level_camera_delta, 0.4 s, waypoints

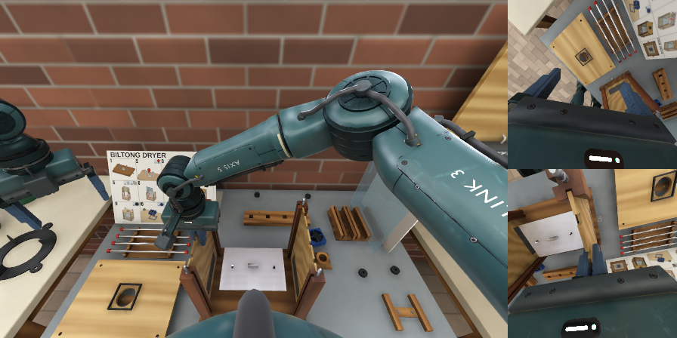R -132 451 267, 0 100 0, -100 0 2, 4. L -388 339 276, 0 100 0, 77 0 63, 110. Base. Head 0 40. Camera 711, 0 64 77, 100 0 0

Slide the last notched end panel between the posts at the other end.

R500506500500500500496 L500500500 B500500500 E500500
